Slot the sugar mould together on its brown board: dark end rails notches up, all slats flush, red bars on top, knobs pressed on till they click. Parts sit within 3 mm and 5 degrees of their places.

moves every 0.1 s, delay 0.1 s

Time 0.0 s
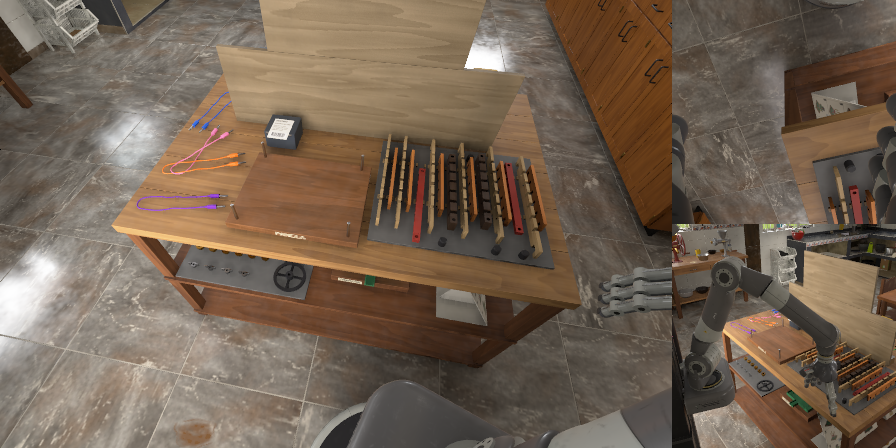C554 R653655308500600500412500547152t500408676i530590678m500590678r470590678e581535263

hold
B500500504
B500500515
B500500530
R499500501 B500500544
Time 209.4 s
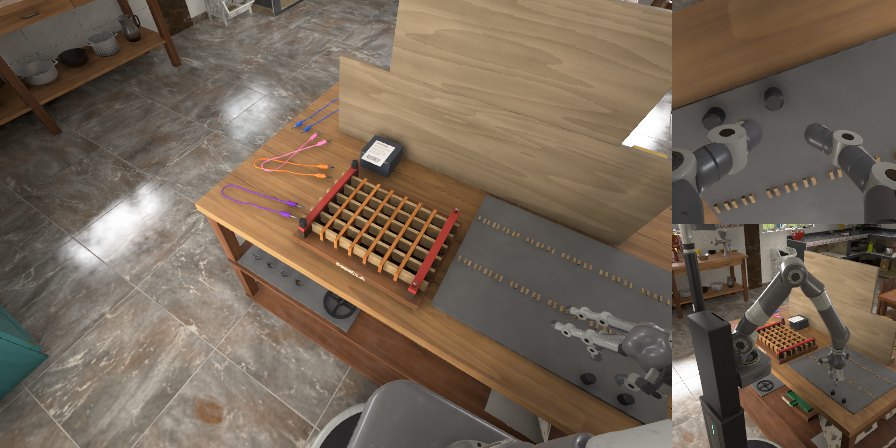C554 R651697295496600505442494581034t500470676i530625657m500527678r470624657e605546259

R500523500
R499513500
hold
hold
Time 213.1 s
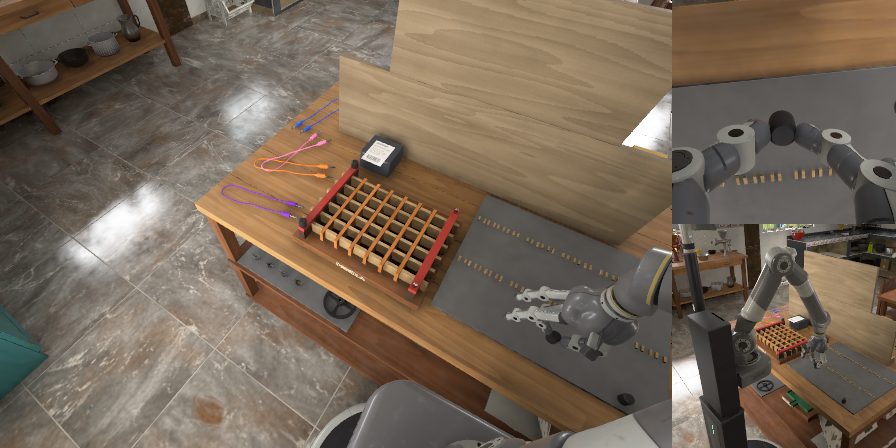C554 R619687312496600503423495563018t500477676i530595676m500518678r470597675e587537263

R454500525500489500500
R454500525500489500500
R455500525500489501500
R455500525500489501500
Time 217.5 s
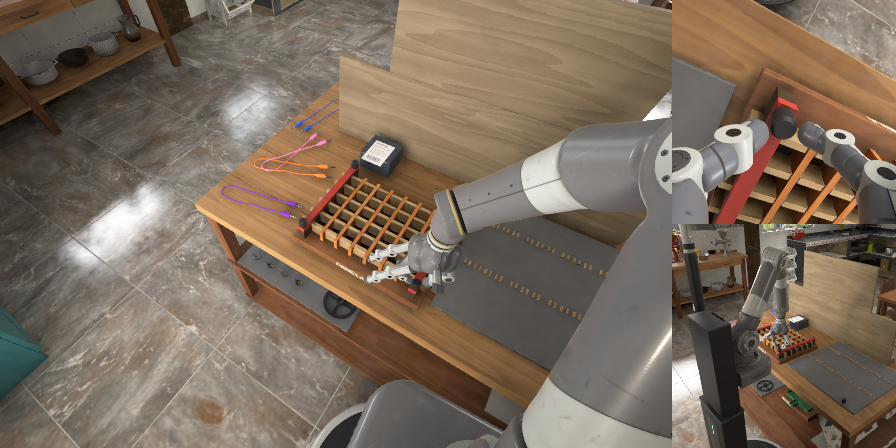C554 R552692346494600501401494515021t500477676i530624657m500521678r470624658e570543289

Rt500503499m500494498
Rt500512495i500495504m500482492r500496504
Rt500505500i500501500m500495500r500501500
hold
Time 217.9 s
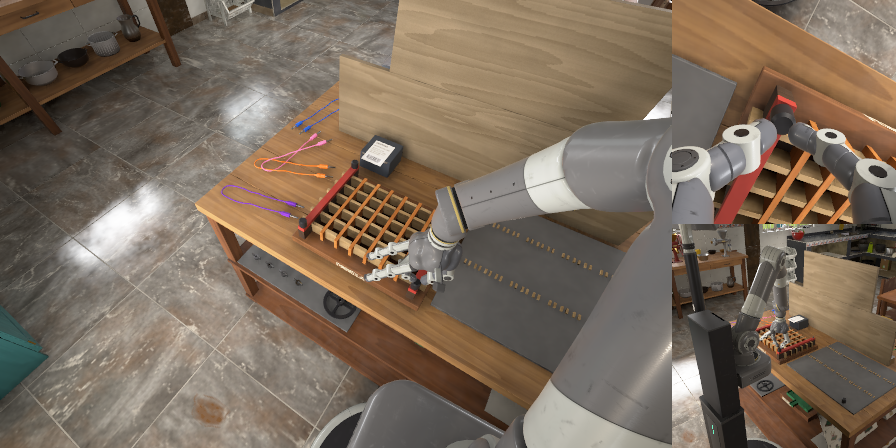C554 R552690346494600501401494515004t500483675i530623658m500511676r470624657e570542288

Rt500501502m500502503
Rt500503501m500497501
R500501500t500504500
R500505500t500502499i500499501m500497499
R500509500t500512495i500495504m500483492r500498502
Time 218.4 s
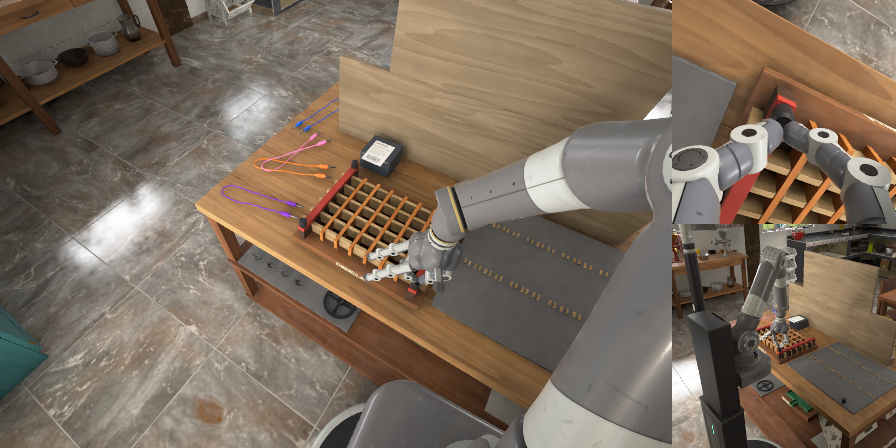C554 R552690346494600501401494515000t500487676i530625656m500508678r470624658e570542288

R500511500t500507497i500493506m500490496r500490508
R501512500t500506498i500493506m500493498r500490508
R501512500i500492506r500495504
Ri500495504r500499501
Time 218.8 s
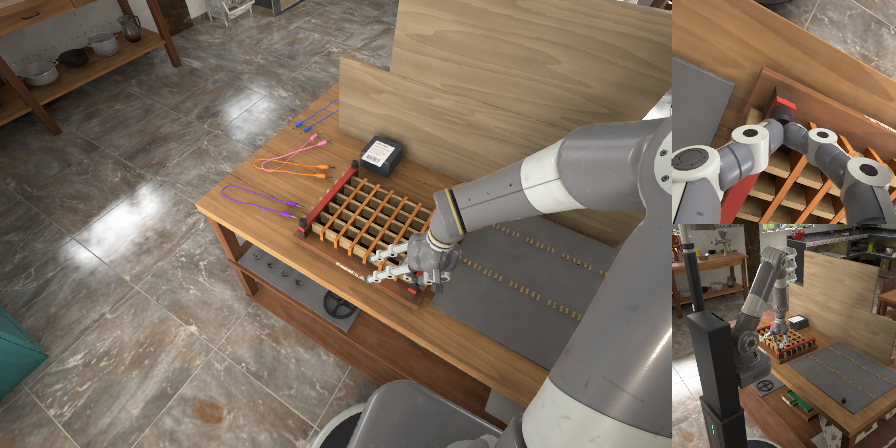C554 R551692347494600501401494515000t500488676i530619662m500507677r470616664e570543291

R501512500
Ri500501499r500502498
R501511500t500505498r500504497
R501504500t500499500i500504497m500499500r500505496
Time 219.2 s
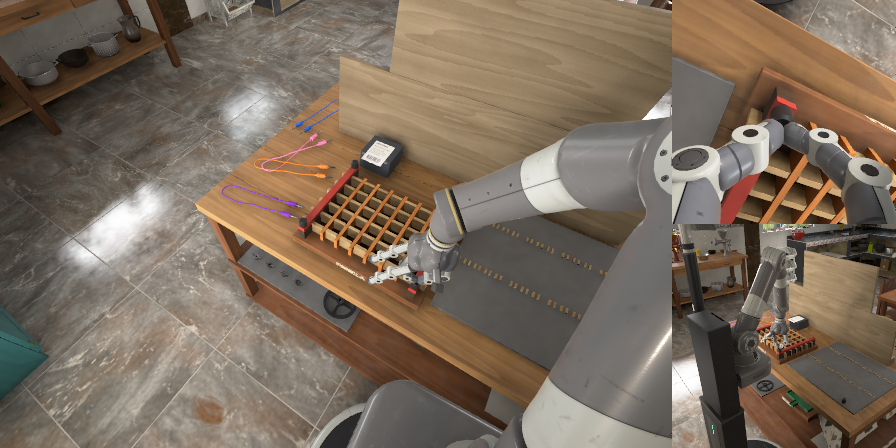C554 R552692347494600501401494515000t500489675i530614665m500508677r470616665e570543290

R501496499t500489500i500507495m500511501r500506495
R505491497500501500500t500483500i500508493m500519501r500505495e496494491
R510488494500502500500t500484500i500506495m500518501
R524492487500505500500r500504496
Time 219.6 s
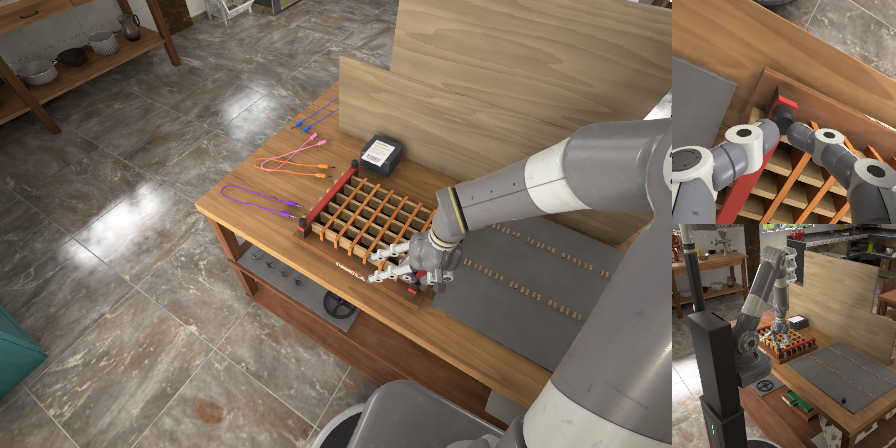C554 R552690345494600501401494516012t500481676i530622660m500516677r470622660e569541287

R538498480500508500500i500504496
R545500475500510500500i500502498r500505496
R547500473500511500500r500505496
R547500474500511500500i500503497
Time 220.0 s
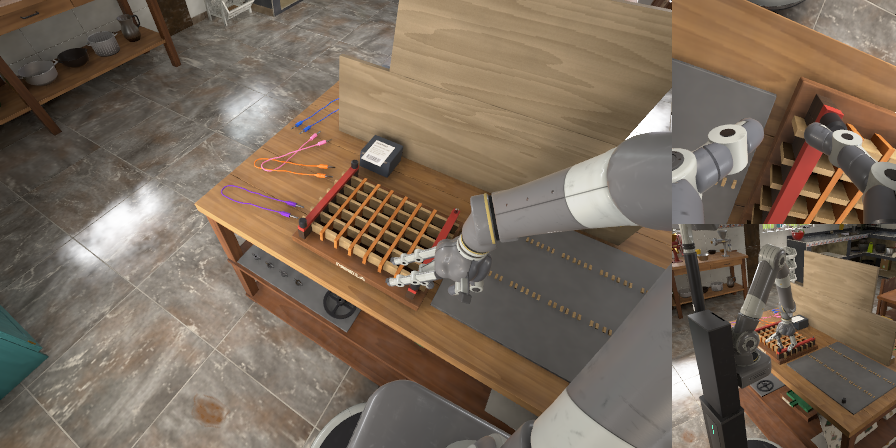C554 R564688339494600502403494524033t500471676i530623658m500527678r470621660e573538279

R548500474499511500500r500501499
R548500473499511499500r500501499
R548500473499511499500
R547500474500510499500
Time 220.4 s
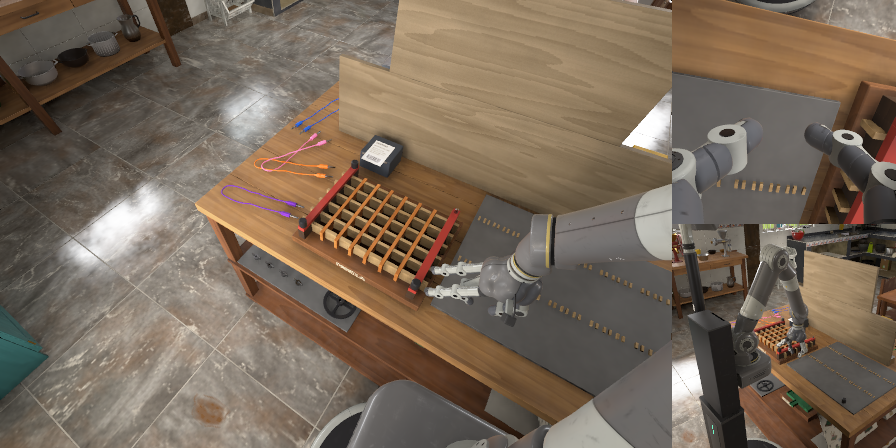C554 R588688326494600503410494542034t500470676i530622659m500528678r470623658e579537271

R548500474500510500500
R548500474499511500500
R548500474499511499500
R547501474500511499500
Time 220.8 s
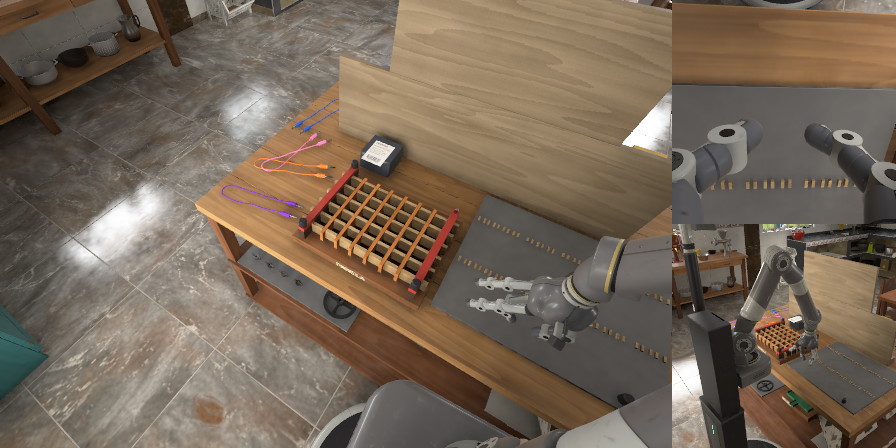C554 R610688315494600503418494557034t500470676i530622659m500528678r470623658e585537265

R547500474500511499500
R548500474499510499500
R547500474499510500500
R547500474500511500500
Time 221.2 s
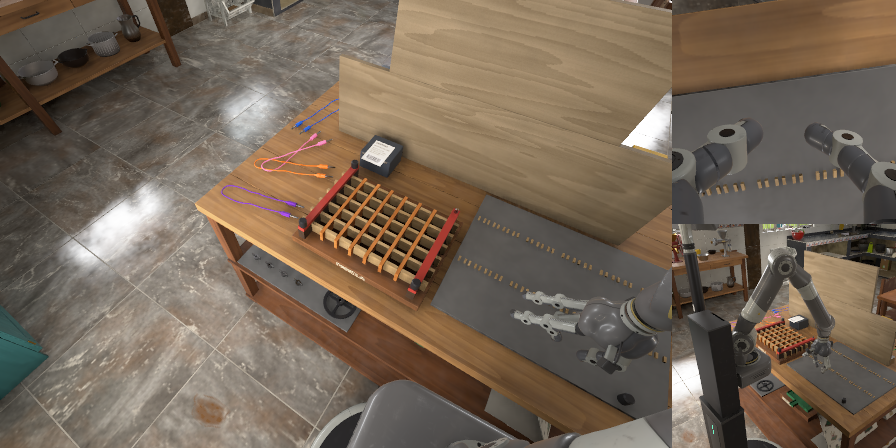C554 R631688304496600504428494569034t500470676i530622659m500528678r470623658e592539260

R548500473500511499500
R547501474500511499500
R546503475499511499500
R543513477499510499500
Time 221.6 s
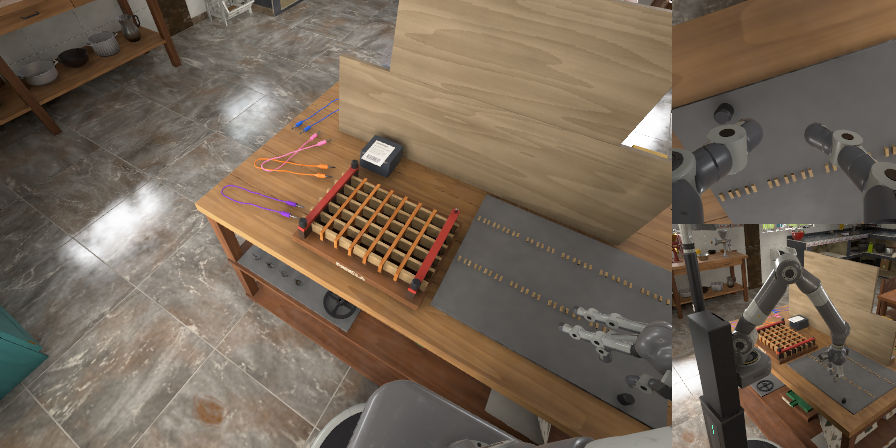C554 R652688292496600505441494580034t500470676i530622659m500528678r470623658e601543255

R536525480500508499500
R522534488500505499500
R509537495
R501528500
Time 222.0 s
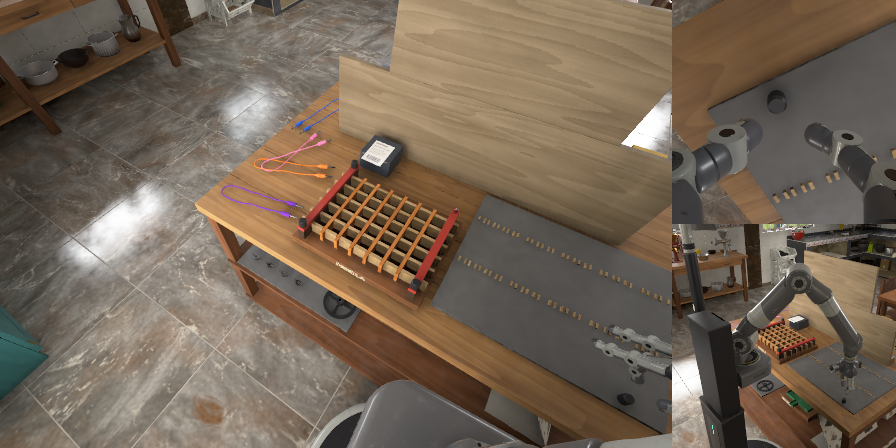C554 R667698284497600505451494587034t500470676i530622659m500528678r470623658e613552254

R499516501
R499506500
hold
hold
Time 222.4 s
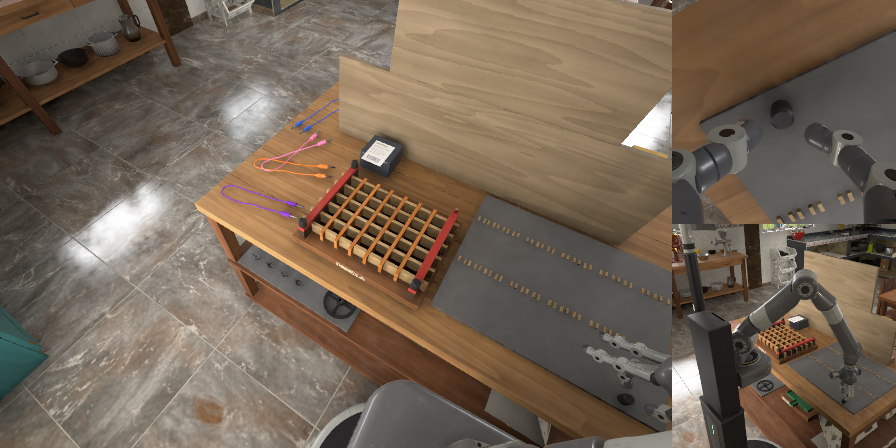C554 R668706283497600504451495587034t500470676i530622659m500528678r470623658e618557256

R500508500
R500515500
R499514500
R500509500
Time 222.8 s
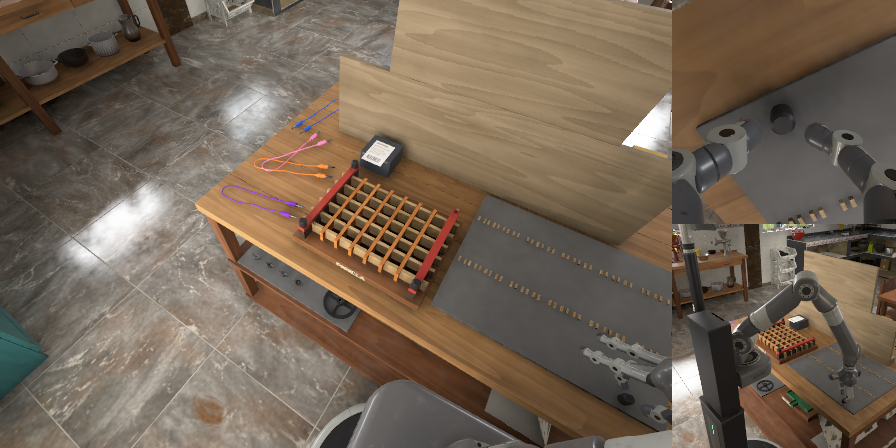C554 R668710283497600504451495587034t500470676i530622659m500528678r470623658e620559256

R499508499
R499507500
R500504500
R500501500
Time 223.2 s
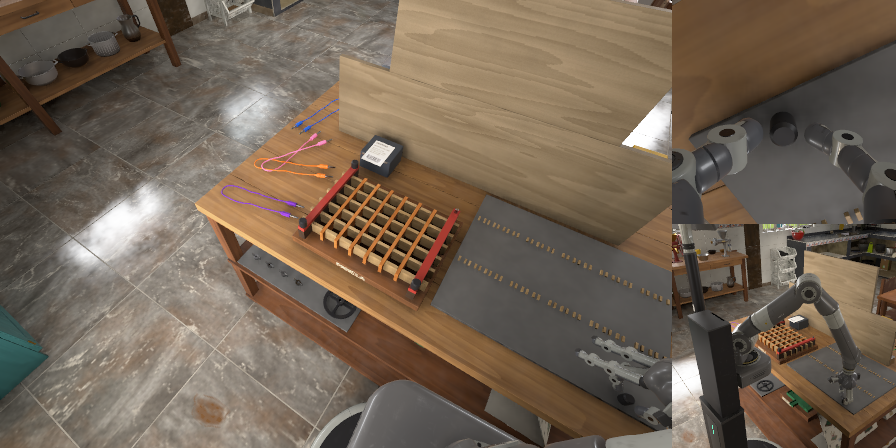C554 R668713283498600504451495587034t500470676i530622659m500528678r470623658e622561257

hold
Rt500504500i500502498m500495500
Rt500510500
Rm500495500
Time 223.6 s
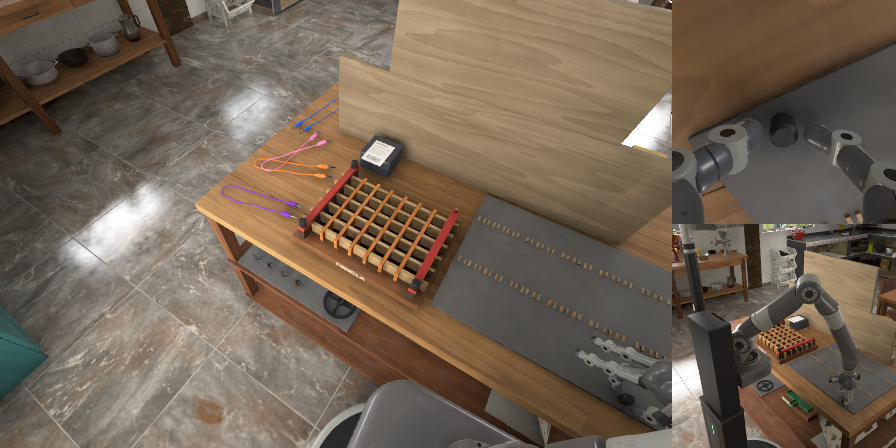C554 R668714283498600504451495587030t500472676i530622660m500525678r470623658e622561257

Rt500504500i500503497m500495500
Rt500503500m500495500
Rt500505498i500502498m500490496r500500499
Rt500512495i500499501m500482492r500497503
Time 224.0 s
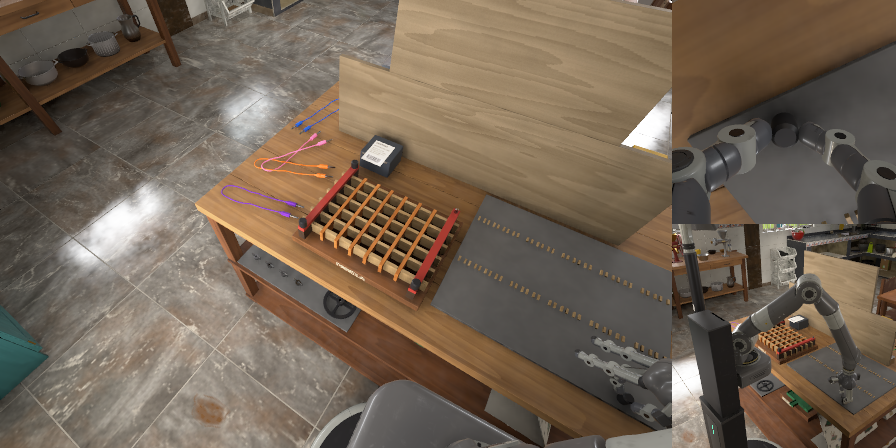C554 R668714283498600504451495587021t500478676i530621660m500522679r470623658e622561257

Rt500517493i500495504m500475488r500493506
R500499500i500493506m500476490r500492506
R500492500i500492506m500476490r500491506
R500482500i500493505r500493505
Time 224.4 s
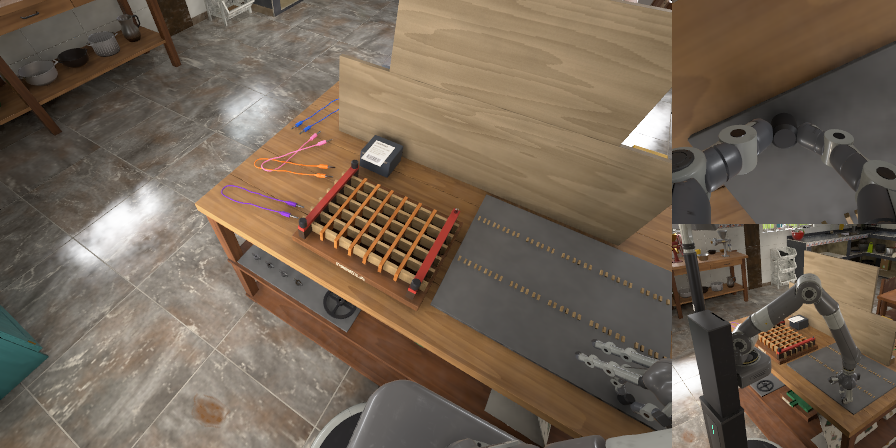C554 R668713283498600504451495587018t500479675i530615665m500520677r470614666e622561257

R499468501r500492505
R497459504i500499501r500492505
R493455513500499501500
R487459523500498501500r500494503
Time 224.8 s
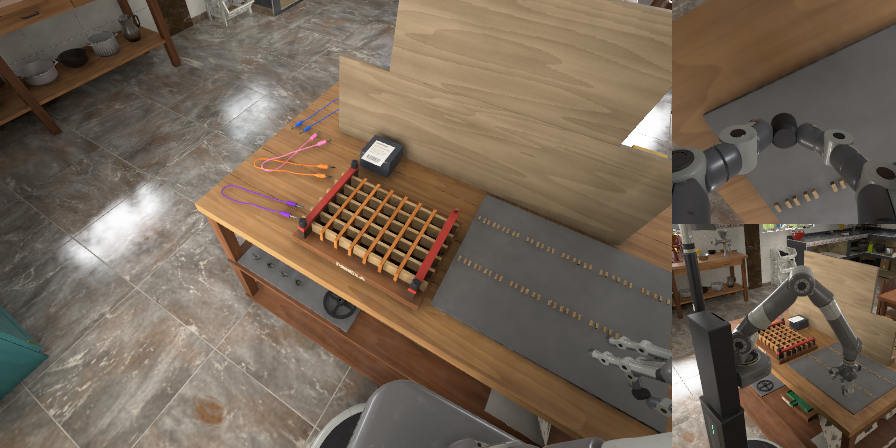C554 R667698285498600505451495587018t500479675i530607671m500520677r470605672e615553255

R481470533500495500500
R477482540500492500500r500495502
R475492545500491501500r500495502
R474498546500492501500
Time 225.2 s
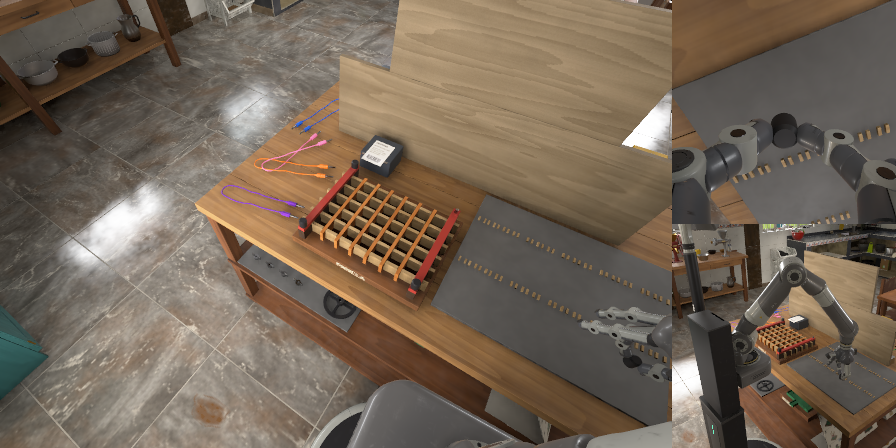C554 R658687300498600505443495582018t500479675i530608670m500520677r470599674e604546258

R474500546500492500500r500497502
R474500545500492500500
R474500545500492500500
R475500545501492500500
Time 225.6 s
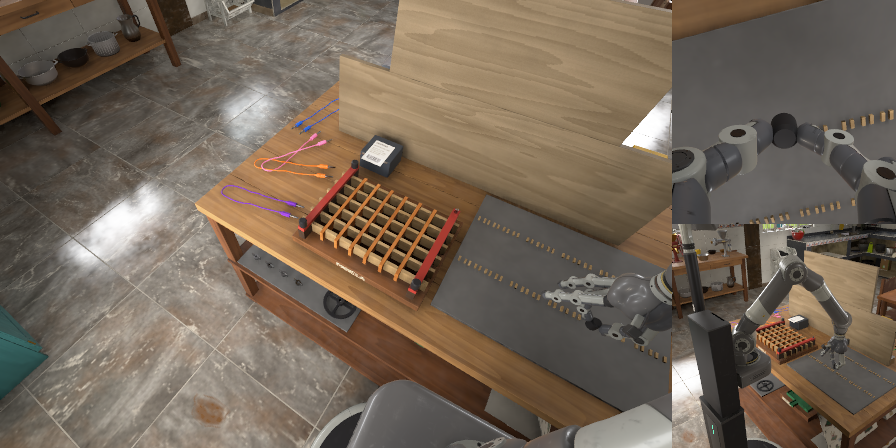C554 R646687320497600504433495574018t500479675i530608670m500520677r470596676e601546267

R474500546501492501500
R474500545500492500500
R475500545500492500500e492506526
R474500545501493500500e492508526
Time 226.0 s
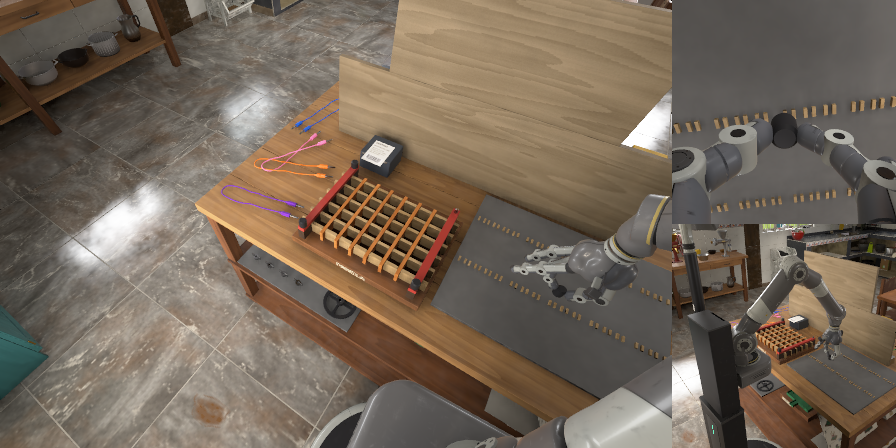C554 R636687337496600503426495567018t500479675i530608670m500520677r470595677e599549276

R474500545501493500500e494510524
R474500545500492500500e495511524
R474499545500492500500
R474500546501492500500
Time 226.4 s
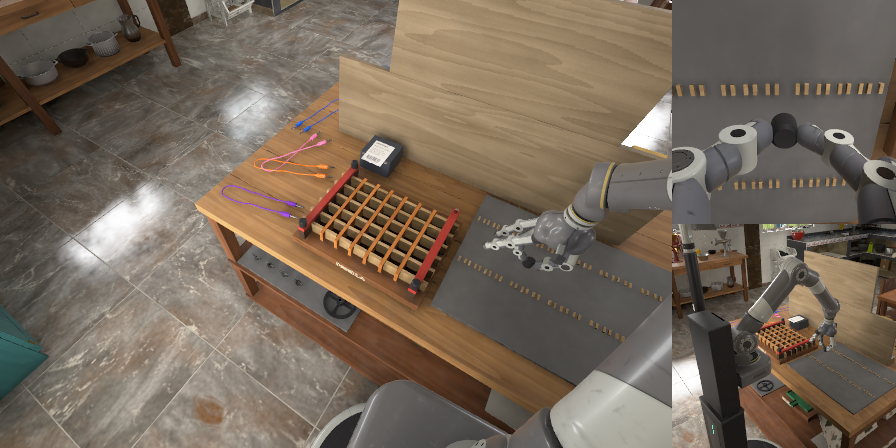C554 R623687360496600503418495556018t500479675i530608670m500520677r470595677e596553288

R474500545501492500500
R474500545501492500500
R474500545501493500500
R474500545500493500500
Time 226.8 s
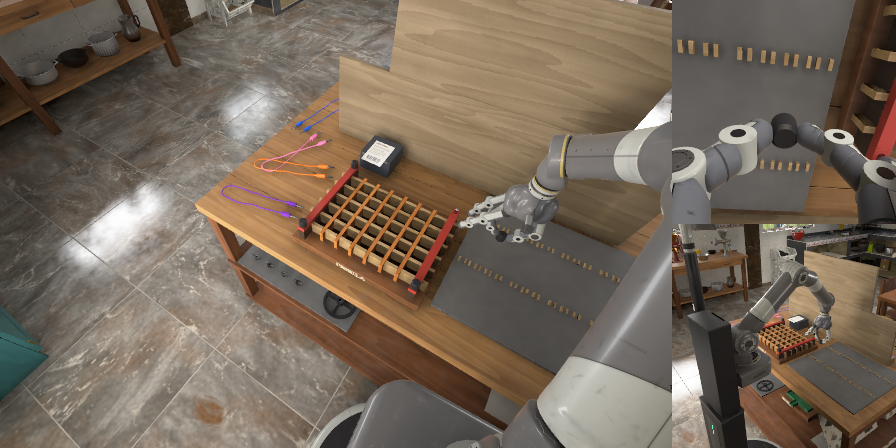C554 R611687380495600503411494546018t500479675i530608670m500520677r470595677e593560299

R474499545500492500500
R475500544501492500500
R478501539501493499500
R482502531501495500500
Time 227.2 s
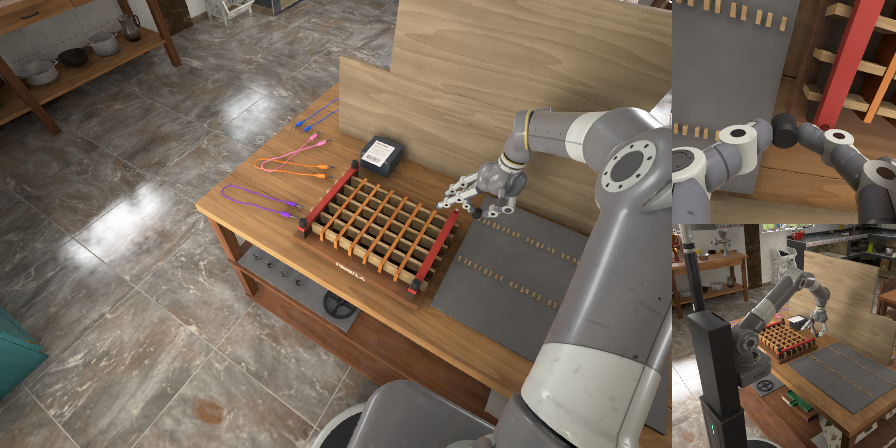C554 R600687399495600502407494535018t500479675i530608670m500520677r470595677e589570311

R489504518501497500500
R496506507
R500504502
hold
